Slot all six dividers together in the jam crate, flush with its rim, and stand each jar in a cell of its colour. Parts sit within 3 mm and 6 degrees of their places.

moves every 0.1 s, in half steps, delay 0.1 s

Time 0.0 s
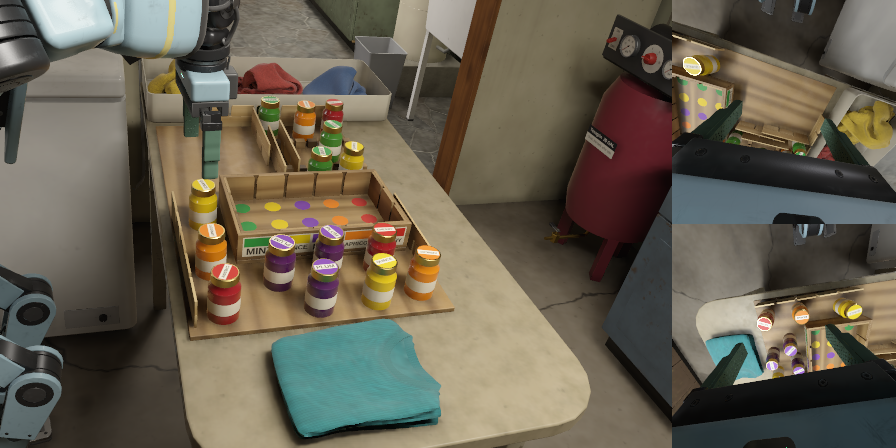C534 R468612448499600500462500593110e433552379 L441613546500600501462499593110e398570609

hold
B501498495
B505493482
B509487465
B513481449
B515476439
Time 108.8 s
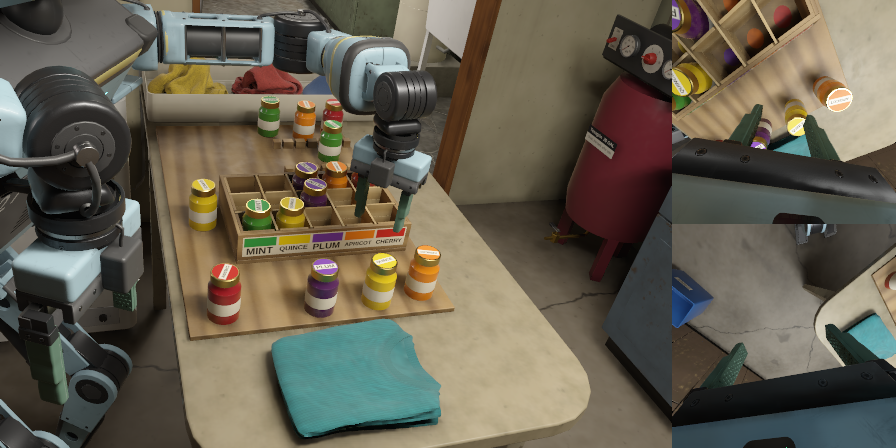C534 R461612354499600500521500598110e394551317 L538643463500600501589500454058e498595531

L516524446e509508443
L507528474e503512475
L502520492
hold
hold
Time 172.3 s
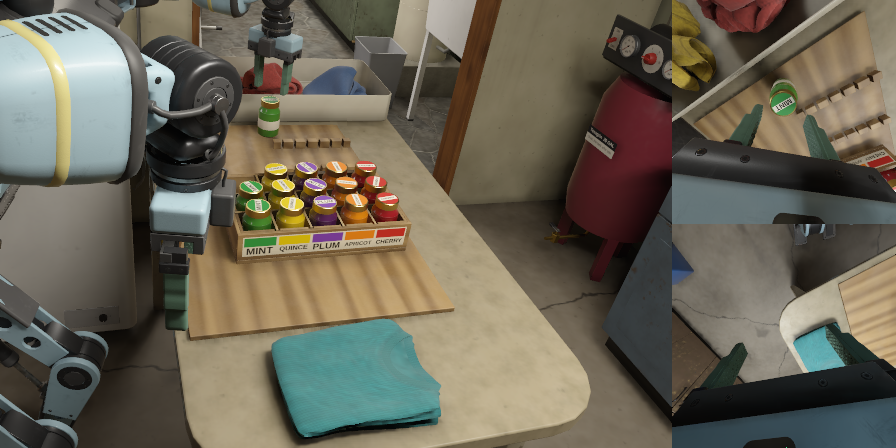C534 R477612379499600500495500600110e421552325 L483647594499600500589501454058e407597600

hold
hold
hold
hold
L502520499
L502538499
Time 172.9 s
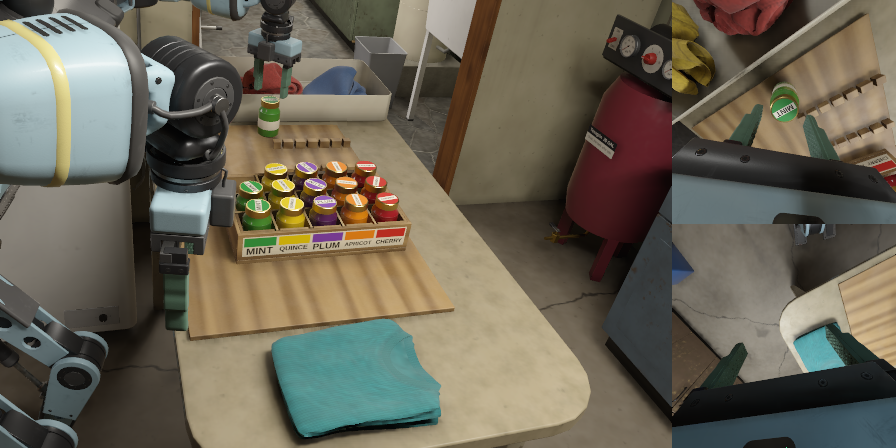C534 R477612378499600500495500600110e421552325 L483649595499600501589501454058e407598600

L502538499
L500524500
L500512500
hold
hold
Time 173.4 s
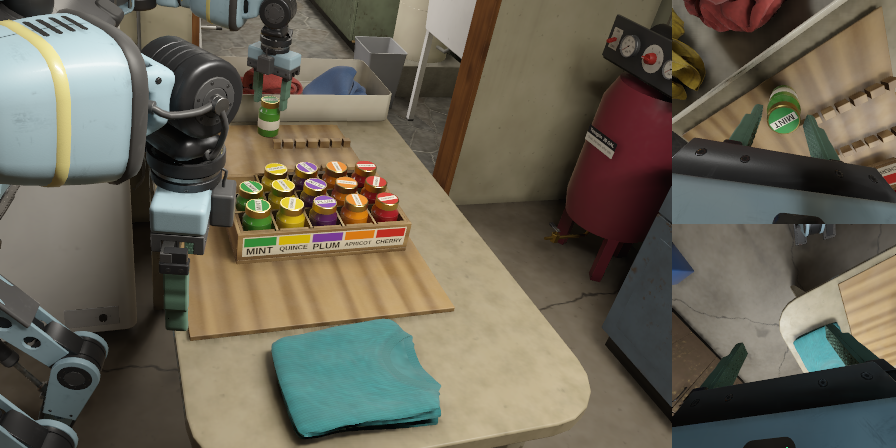C534 R477612378499600500495500600110e421552325 L483656595499600501589501454058e407599600

L500500500500500500476
hold
hold
hold
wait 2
L500478500
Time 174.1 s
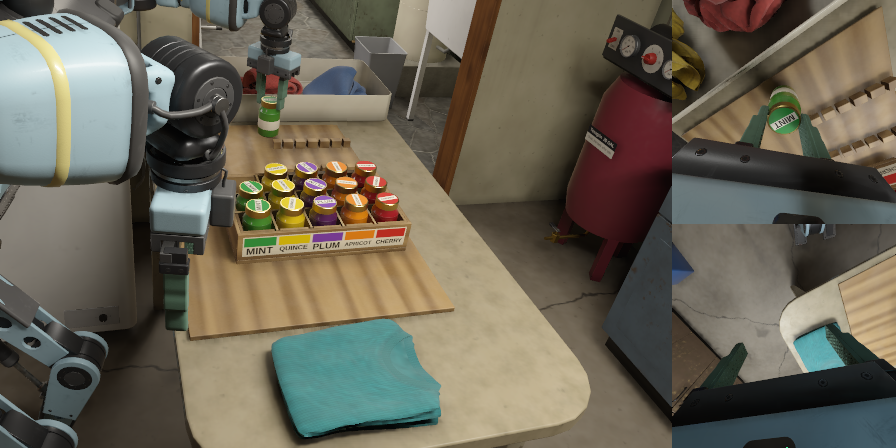C534 R477612379499600500495500600110e421552325 L483656595499600501589501454042e407599600

L499454498
L500426493
Re501500502 L500410481e509480499
L498414454
L497426427
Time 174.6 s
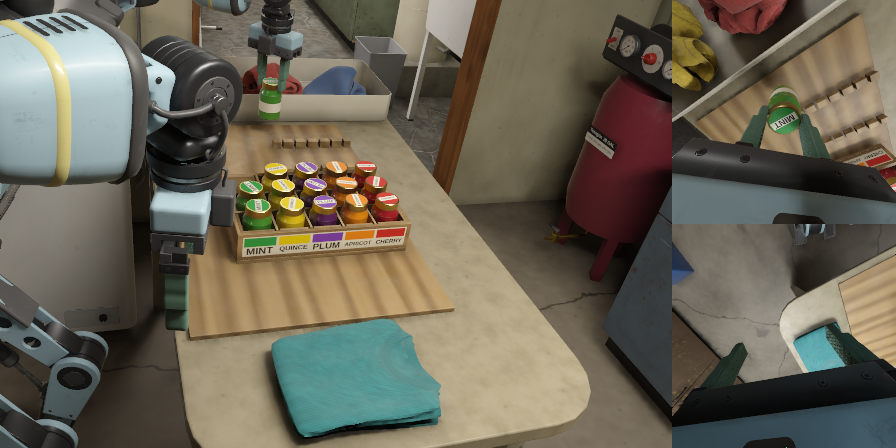C534 R477612379499600500495500600110e421552325 L483644594499600501589501454042e407596600

L494450407
L493472398
L493488391
L492494389
L492498389e546490488
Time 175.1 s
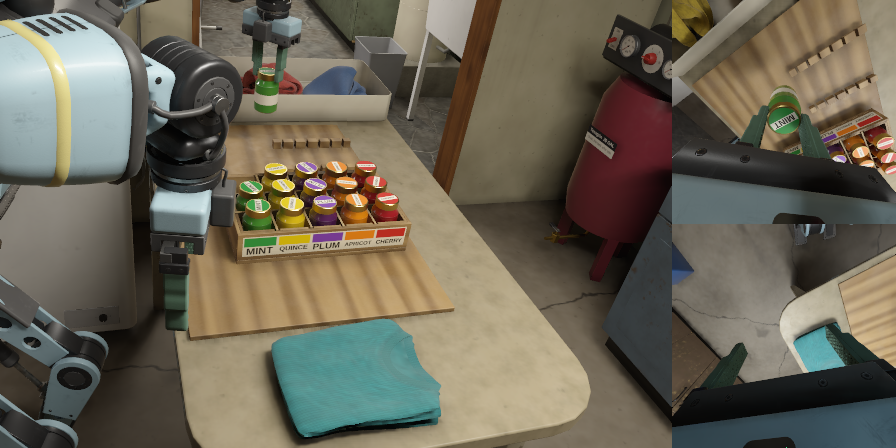C534 R477612379499600500495500600110e421552325 L482630568500600501589501454042e414594599

L494500388
L492498389
L492498389
L492498389
L495500390e576484455
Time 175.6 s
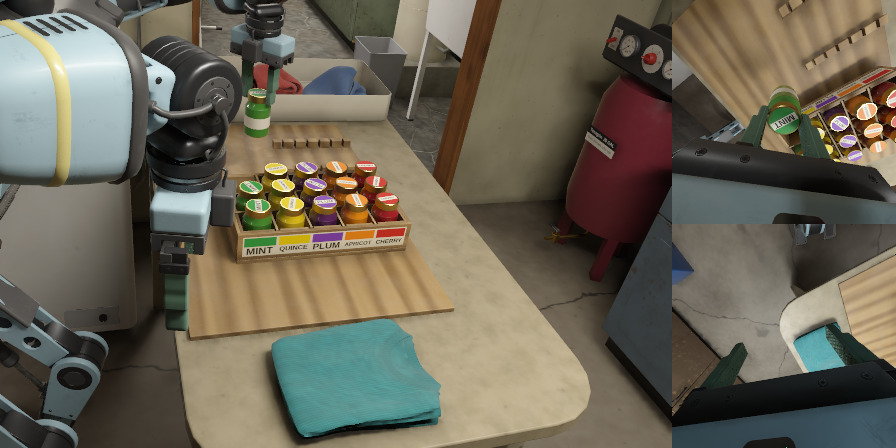C534 R477612379499600500495500600110e421552325 L480630538500600501589501454042e430592593

L496500394
L493498401
L494498422
L496498448
L499498475
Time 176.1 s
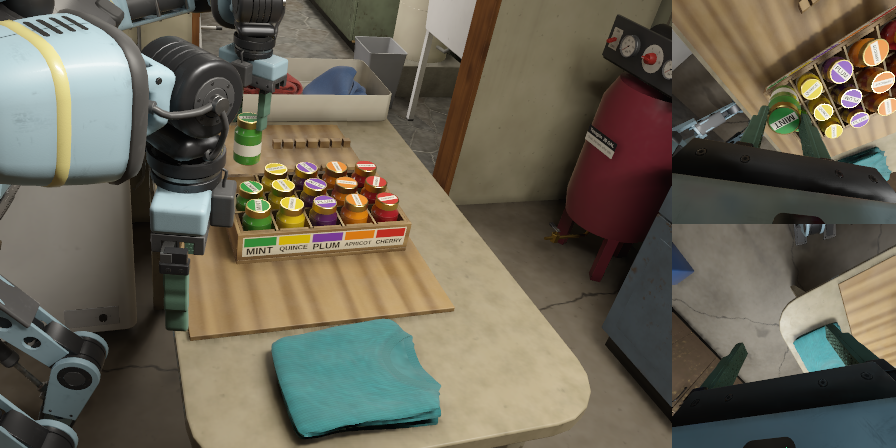C534 R477612378499600500495500600110e421552325 L479630513500600501589501454042e449589580

hold
hold
L500500500
hold
L500512500
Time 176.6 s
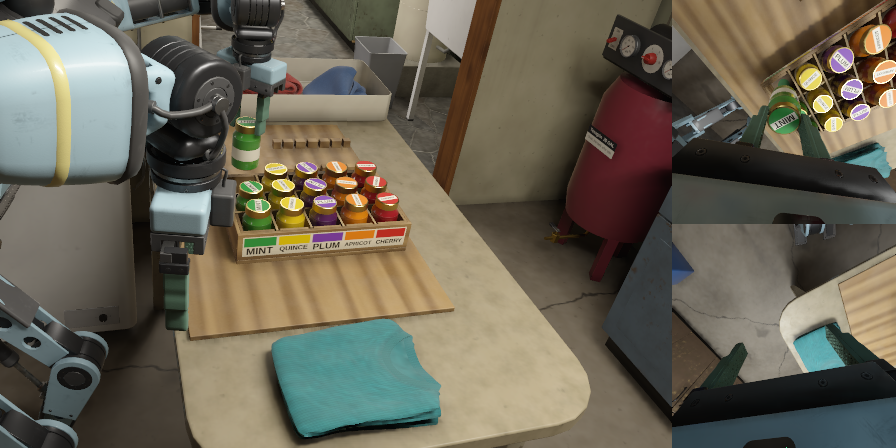C534 R477612379499600500495500600110e421552325 L479630508500600500589500454042e451589578

L500534500
L500552500
L500560500e495524508
L500562500e496520505
L500562500
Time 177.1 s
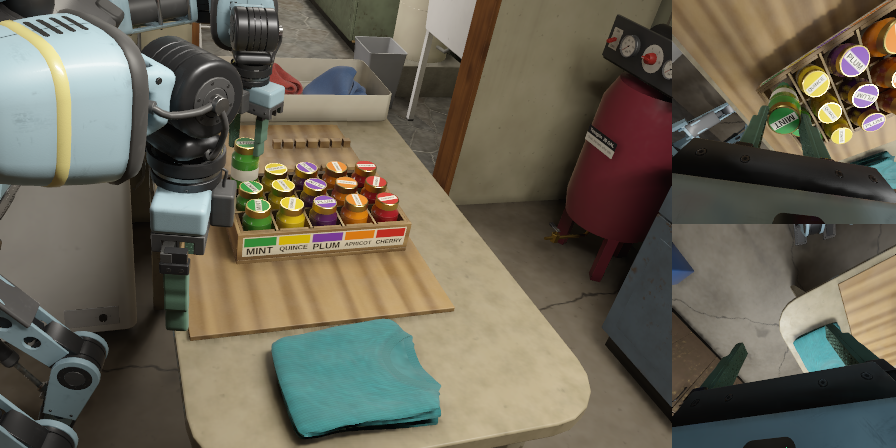C534 R477612379499600500495500600110e421552325 L479642508500600500589500454042e451594579

L500554500
L498546501
L498530501
L500516500
L500506500500500500510
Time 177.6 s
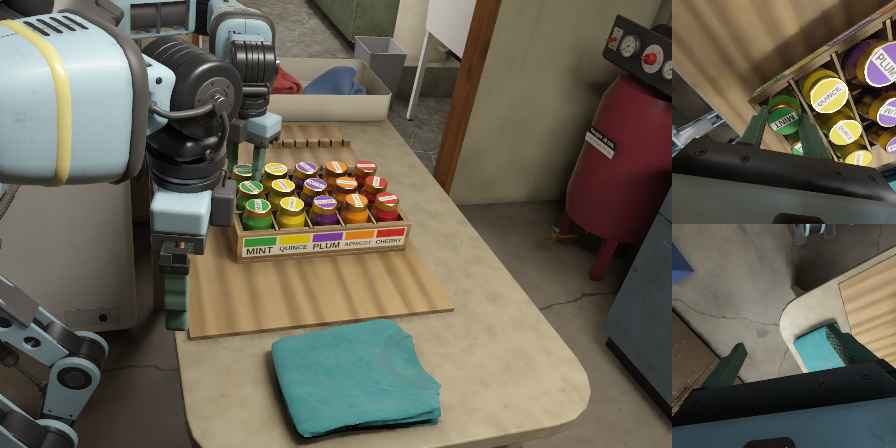C534 R477612379499600500495500600110e421552325 L479654508500600500589500454042e450600579

L500504500500500500509
hold
hold
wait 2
L500480500
L501458502
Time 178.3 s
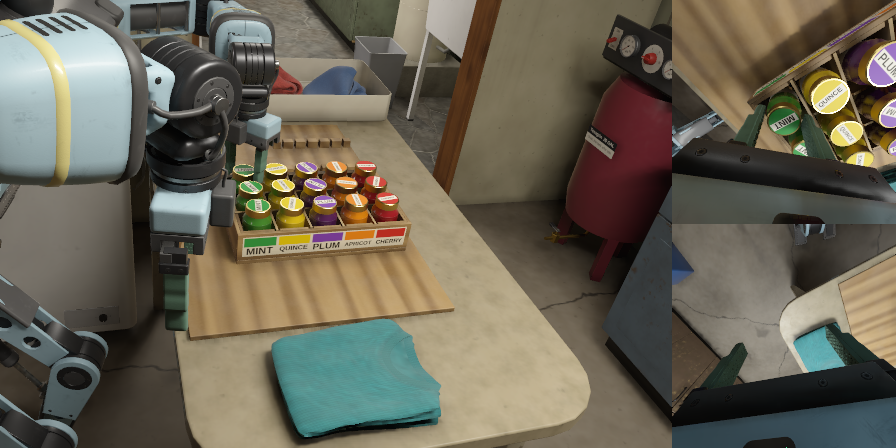C534 R477612378499600500495500600110e421552325 L479654508500600500589500454051e450601579

L504436514
L507422534
L509422553
L513430570
L515434578e453472534
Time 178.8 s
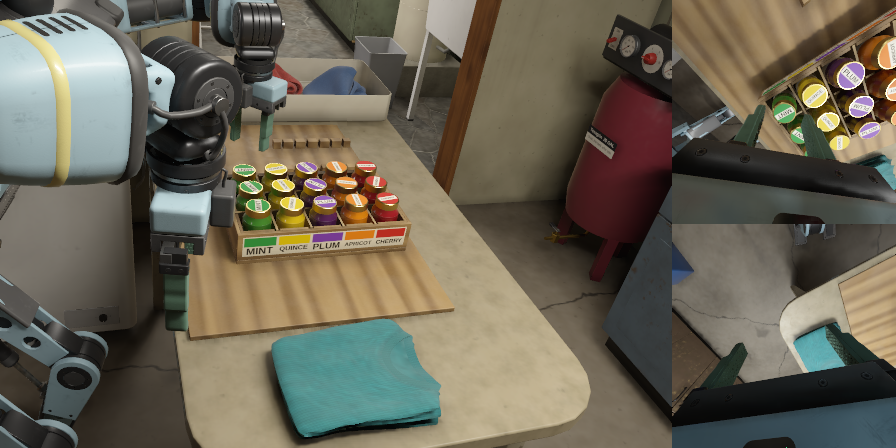C534 R477612378499600500495500600110e421552325 L480637514500600500589500454051e446594583

L515438578
L513440574
L512444568
L510456555
L508472535
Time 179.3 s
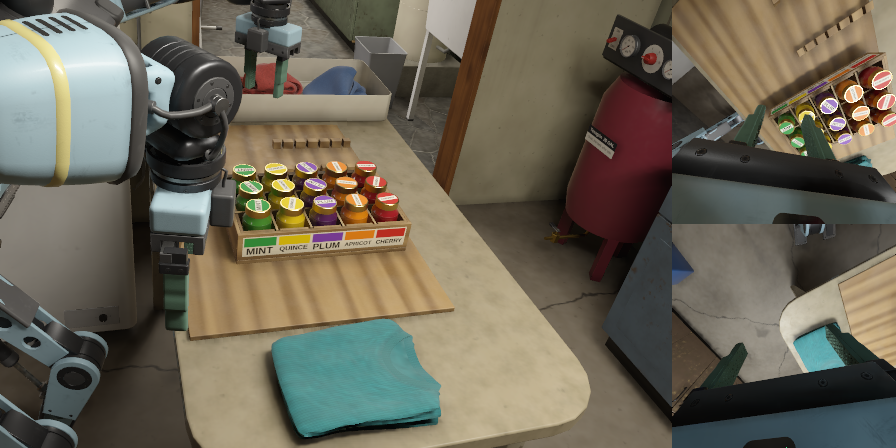C534 R477612378499600500495500600110e421552325 L484620535500600500589500454051e435588590

L503486517
hold
hold
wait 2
L502502499
hold
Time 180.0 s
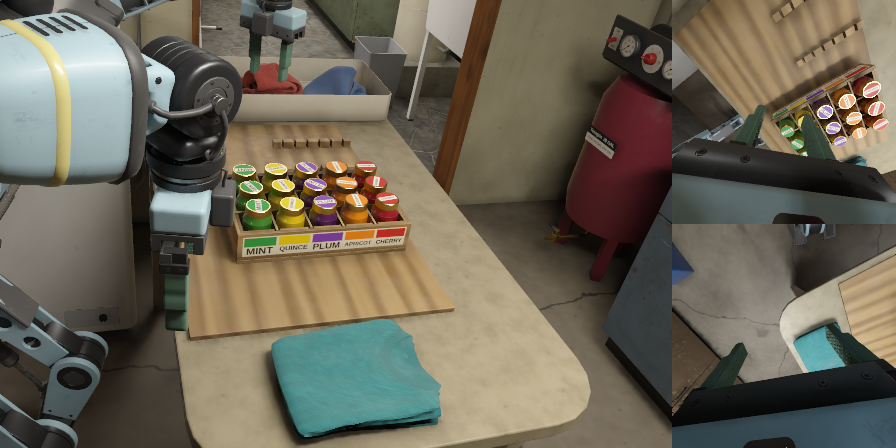C534 R477612379499600500495500600110e421552325 L484617540500600501589500454051e433588591

hold
hold
hold
hold
hold
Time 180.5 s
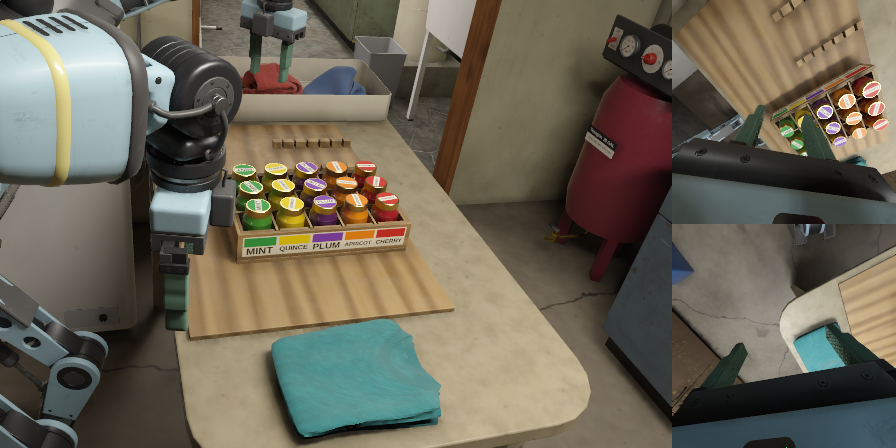C534 R477612378499600500495500600110e421552325 L485617540500600501589501454051e433588591

hold
hold
hold
hold
hold
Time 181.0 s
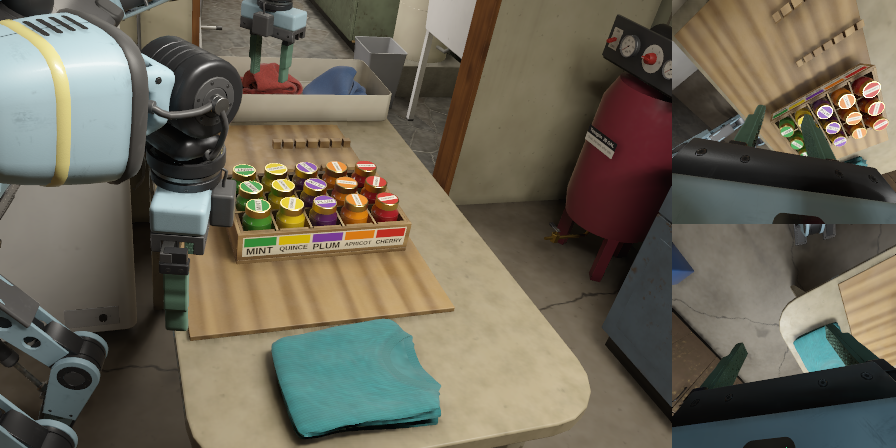C534 R477612378499600500495500600110e421552325 L485617540500600501589501454051e433588591

done
